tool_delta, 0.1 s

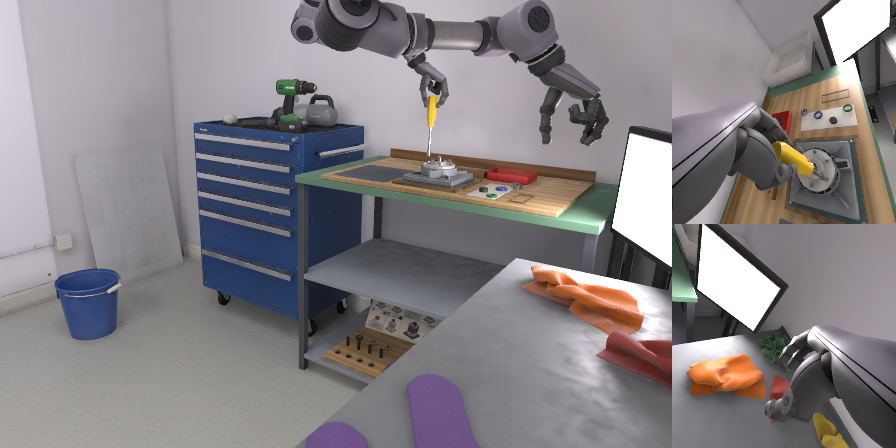R 437 124 1004, 0 100 0, 100 0 -3, 57, tips 15 10 125, 24 83 125, 5 83 125, -11 40 66, -27 38 60. L 323 118 1808, -1 100 1, -100 -1 5, 21, tips 14 -27 124, 22 -63 125, 5 -64 125, -12 -43 56, -28 -40 51. Base. Camera 1243, 0 29 96, 100 -1 0

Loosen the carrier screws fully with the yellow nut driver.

R501500500500500500500t500500500i500500500m500500500r500500500l500500500 L498499502500500552485t506462484i498523490m500518491r500500500l500500500 B500500500
